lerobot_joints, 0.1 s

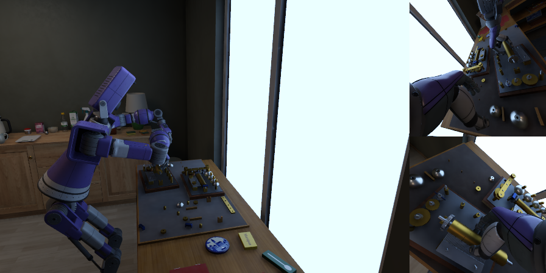R joints 101 -1 -83 91 66 -97 84, 387 141 121, -50 -5 -87, 86 8 -50, 26, tips 15 26 124, 24 66 126, 6 67 125, -10 43 56. L joints 80 78 -46 81 114 -78 -63, 471 428 196, 0 0 -100, -49 87 0, 62, tips 15 -8 125, 23 -85 125, 6 -85 125, -10 -40 66. Torso joints 417. Base. Camera 274 -1424 748, 25 93 -27, 97 -26 0
{"right_j1.pos": 100.7, "right_j2.pos": -0.8, "right_j3.pos": -83.2, "right_j4.pos": 91.5, "right_j5.pos": 66.4, "right_j6.pos": -96.6, "right_j7.pos": 83.8, "right_grip.pos": 27, "right_thumb_x.pos": 15.5, "right_thumb_y.pos": 25.9, "right_thumb_z.pos": 124.3, "right_index_x.pos": 23.9, "right_index_y.pos": 66.4, "right_index_z.pos": 125.6, "right_middle_x.pos": 6.2, "right_middle_y.pos": 66.5, "right_middle_z.pos": 125.0, "right_ring_x.pos": -10.4, "right_ring_y.pos": 42.9, "right_ring_z.pos": 56.0, "left_j1.pos": 80.1, "left_j2.pos": 78.4, "left_j3.pos": -46.3, "left_j4.pos": 81.0, "left_j5.pos": 114.4, "left_j6.pos": -78.2, "left_j7.pos": -62.9, "left_grip.pos": 64, "left_thumb_x.pos": 15.3, "left_thumb_y.pos": -8.4, "left_thumb_z.pos": 124.5, "left_index_x.pos": 23.3, "left_index_y.pos": -85.1, "left_index_z.pos": 125.2, "left_middle_x.pos": 6.2, "left_middle_y.pos": -85.3, "left_middle_z.pos": 125.0, "left_ring_x.pos": -10.1, "left_ring_y.pos": -40.2, "left_ring_z.pos": 65.7, "t1.pos": 417.2, "forward.pos": 0.0, "left.pos": 0.0, "turn_left.pos": 0.0}

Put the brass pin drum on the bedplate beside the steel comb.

{"right_j1.pos": 98.9, "right_j2.pos": -1.1, "right_j3.pos": -85.2, "right_j4.pos": 90.3, "right_j5.pos": 64.5, "right_j6.pos": -94.3, "right_j7.pos": 83.7, "right_grip.pos": 12, "right_thumb_x.pos": 17.4, "right_thumb_y.pos": 46.8, "right_thumb_z.pos": 118.2, "right_index_x.pos": 22.4, "right_index_y.pos": 54.6, "right_index_z.pos": 122.3, "right_middle_x.pos": 6.0, "right_middle_y.pos": 56.2, "right_middle_z.pos": 121.1, "right_ring_x.pos": -10.3, "right_ring_y.pos": 42.1, "right_ring_z.pos": 56.3, "left_j1.pos": 80.2, "left_j2.pos": 78.5, "left_j3.pos": -46.3, "left_j4.pos": 81.0, "left_j5.pos": 114.4, "left_j6.pos": -78.2, "left_j7.pos": -62.9, "left_grip.pos": 65, "left_thumb_x.pos": 15.3, "left_thumb_y.pos": -8.1, "left_thumb_z.pos": 124.5, "left_index_x.pos": 23.3, "left_index_y.pos": -85.3, "left_index_z.pos": 125.2, "left_middle_x.pos": 6.1, "left_middle_y.pos": -85.5, "left_middle_z.pos": 125.0, "left_ring_x.pos": -10.0, "left_ring_y.pos": -40.4, "left_ring_z.pos": 65.4, "t1.pos": 416.8, "forward.pos": 0.0, "left.pos": 0.1, "turn_left.pos": 0.0}
